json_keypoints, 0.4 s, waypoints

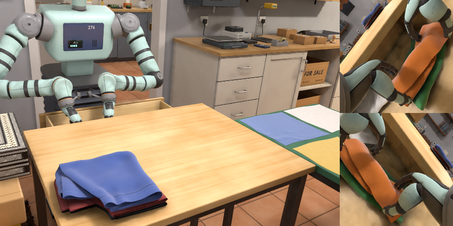R 403 -135 713, -7 -1 -100, 98 19 -7, 57, tips 13 5 105, 18 74 106, 3 74 105. L 399 5 712, -6 1 -100, -98 19 7, 66, tips 12 0 104, 18 -78 105, 3 -79 106. Base. Camera 1620 -455 1311, -78 50 -37, 51 86 6
{"right": {"points": [411.6, -133.9, 832.3, 365.3, -142.8, 715.5, 440.9, -128.2, 709.9], "thumb": [12.6, 4.5, 104.5], "index": [17.5, 74.3, 105.5], "middle": [3.3, 74.4, 105.5]}, "left": {"points": [407.2, 3.9, 831.5, 357.1, 13.5, 714.6, 441.7, -2.6, 708.9], "thumb": [12.2, 0.3, 104.5], "index": [17.9, -78.4, 105.4], "middle": [3.1, -78.7, 105.5]}, "base": [0.0, 0.0, 0.000]}

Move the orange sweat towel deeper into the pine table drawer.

{"right": {"points": [411.2, -133.9, 816.0, 364.8, -142.8, 699.1, 440.8, -128.2, 693.5], "thumb": [12.6, 4.2, 104.5], "index": [17.5, 74.5, 105.5], "middle": [3.3, 74.6, 105.5]}, "left": {"points": [407.7, 4.0, 815.4, 356.4, 13.6, 698.6, 443.3, -2.9, 692.7], "thumb": [12.3, 1.4, 104.5], "index": [17.9, -79.4, 105.4], "middle": [3.1, -79.8, 105.5]}, "base": [0.0, -0.1, 0.000]}
